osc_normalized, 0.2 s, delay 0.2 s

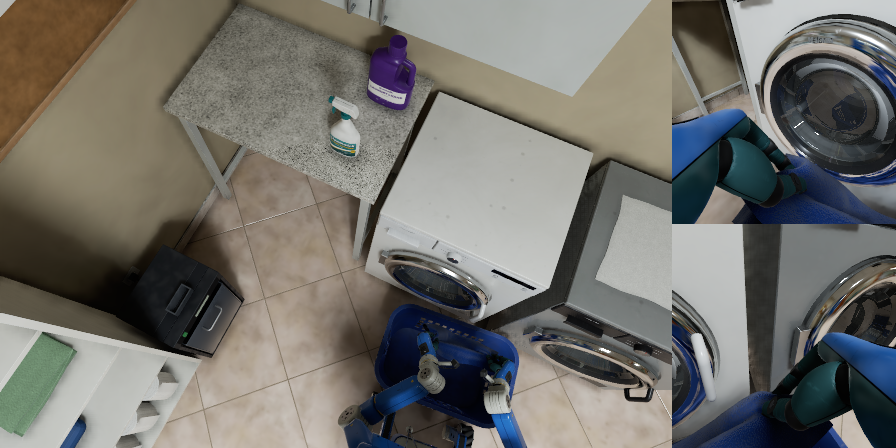R 549 -111 536, 43 37 -82, 65 -76 0, 0, tips 18 35 125, 17 51 126, 7 45 63. L 547 116 537, 43 -36 -83, -64 -77 0, 0, tips 19 -34 125, 17 -52 126, 7 -45 63. Base. Camera 246 414 2282, 33 11 -94, 32 -95 1

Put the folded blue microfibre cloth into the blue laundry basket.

[0.000, 0.001, -0.120, 0.000, 0.000, 0.000, 1.00, 0.000, 0.000, 0.000, 0.000, 0.000, 0.000, 0.000, 0.000, 0.000, 0.002, 0.002, -0.120, 0.000, 0.000, 0.000, 1.00, 0.000, 0.000, 0.000, 0.000, 0.000, 0.000, 0.000, 0.000, 0.000, 0.000, 0.000, 0.000]
